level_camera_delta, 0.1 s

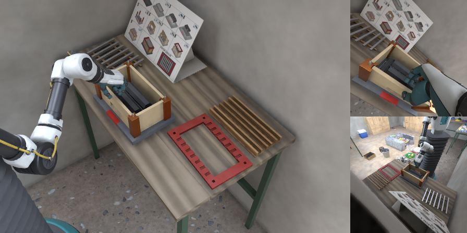R -223 928 916, 1 100 -2, 80 0 60, 23, tips 15 28 124, 24 65 125, 6 66 125, -10 40 66, -21 39 60. Base. Camera 1071, 0 76 65, 100 0 0

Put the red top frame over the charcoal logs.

R502493499500501500503t500495500i500504500m500505500r500500500l500500500 B500500500
